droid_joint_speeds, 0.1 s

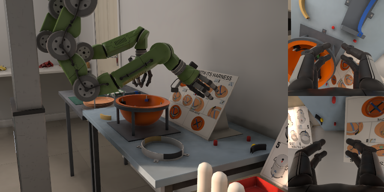R joints 14 -26 40 105 157 81 59, 547 -318 1037, 74 -19 -64, 16 98 -11, 53, tips 19 -34 147, 18 34 147, -18 34 146, -18 -34 147. L joints -6 -26 85 51 124 143 -29, 467 153 1004, 0 -1 -100, 93 36 0, 26, tips 18 21 146, 18 -21 147, -18 -21 146, -18 21 147. Torso joints 804. Base. Camera -187 -1293 1293, 41 89 -22, 91 -42 -2

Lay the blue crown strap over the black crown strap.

[0.00, 0.00, 0.00, 0.00, 0.00, 0.00, 0.00, 0.58, 0.000, 0.000, 0.000, 0.000, 0.000, 0.000, 0.000, 0.000, 0.000, 0.000, 0.000, 0.000, 0.54, 0.52, -0.43, -0.30, 0.36, -0.50, -0.65, 0.80, 0.000, 0.000, 0.000, 0.000, 0.000, 0.000, 0.000, 0.000, 0.000, 0.000, 0.000, 0.000, 0.000, 0.000, 0.000, 0.00]
